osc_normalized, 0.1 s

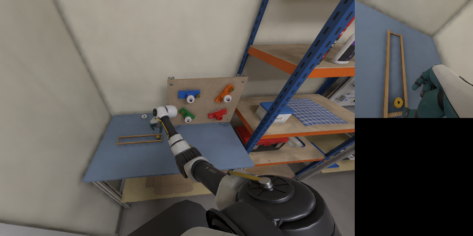R 627 -200 912, 0 0 -100, 82 58 0, 25, tips 15 19 125, 15 74 125, 6 44 74, -10 40 66, -22 39 60. Base. Head -30 42. Camera 66 -45 1544, 64 -37 -67, -50 -87 0

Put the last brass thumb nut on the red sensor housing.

[0.000, -0.002, -0.100, 0.000, 0.000, 0.000, 0.49, 0.000, 0.000, 0.000, 0.000, 0.000, 0.000, 0.000, 0.000, 0.000, 0.000, 0.000, 0.000, 0.000, 0.000, 0.000, 0.000, 0.000, 0.000, 0.000, 0.000]
